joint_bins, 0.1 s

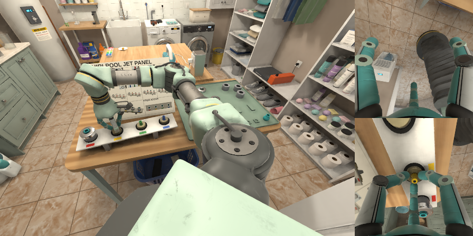R joints 78 48 -75 99 -138 121 92, 511 -279 92, 0 0 -100, -10 99 0, 21, tips 0 -19 146, 17 9 146, -16 9 146. L joints 110 25 -91 95 -111 118 -58, 484 88 261, 0 0 -100, 0 -100 0, 142, tips 0 82 147, 71 -41 147, -71 -41 147. Torso joints 380. Base. Head -59 45. Camera 69 -71 557, 36 -61 -71, -86 -51 0

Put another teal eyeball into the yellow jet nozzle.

132 128 128 128 129 131 127 67 128 121 127 134 131 127 122 131 128 128 128 128 128 128 128 128 255 128 128 128 128 128 128 128 128 128 128 128 128 128 128 128
